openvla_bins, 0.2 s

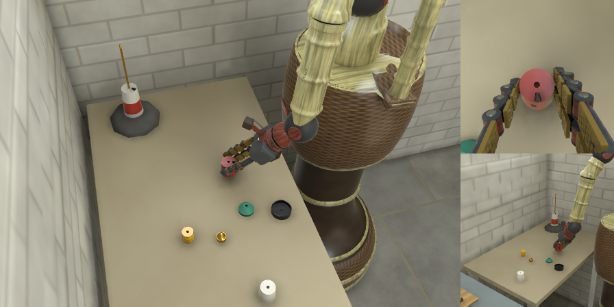R -1 29 1331, -62 34 70, 29 -73 62, 43. Camera 1086, 1 -65 -76

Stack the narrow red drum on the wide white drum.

119 100 106 128 125 121 66
